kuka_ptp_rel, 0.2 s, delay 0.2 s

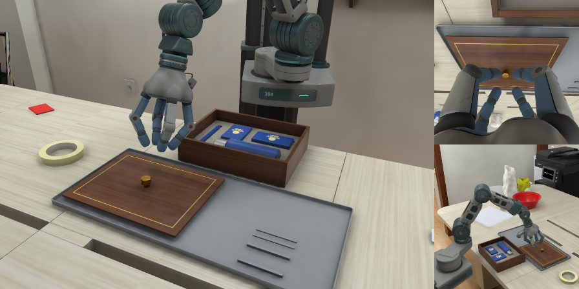R joints -15 60 26 103 -7 31 -65, 588 -266 107, 32 -16 -94, 87 45 22, 40, tips 0 -30 158, 30 0 158, 0 29 158, -29 0 157. Torso joints 533. Base. Camera 1268 -64 465, -88 -10 -46, -11 99 1

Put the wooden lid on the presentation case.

PTP_REL {A1 5.58, A2 -8.37, A3 7.47, A4 -12.21, A5 1.96, A6 11.23, A7 1.35}
